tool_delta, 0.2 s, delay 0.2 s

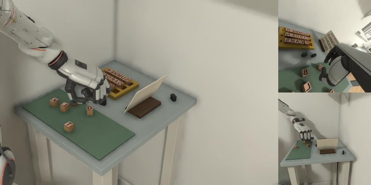R -124 720 995, 7 100 1, 99 -7 14, 7, tips 25 46 155, 25 88 156, 9 62 105, -14 57 94, -31 56 85. Camera 769, 3 55 83, 100 -6 0

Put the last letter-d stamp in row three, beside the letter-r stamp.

R500500504500500500499t500500500i500500500m500500500r500500500l501500499
